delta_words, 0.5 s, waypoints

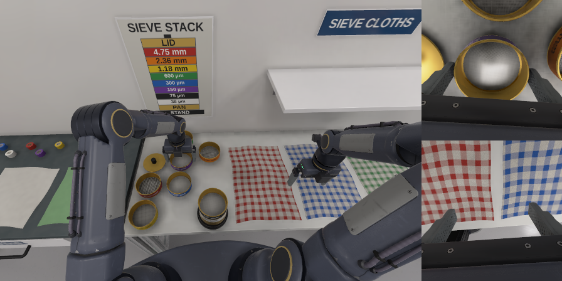R 347 618 321, 0 100 0, 100 0 3, 110. L -137 720 491, 0 100 0, 100 0 3, 110. Base. Head -6 50. Camera 751, 0 77 64, 100 0 0

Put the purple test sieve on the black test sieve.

R right 0 L right 1 down 3 tipaway 0 close 14
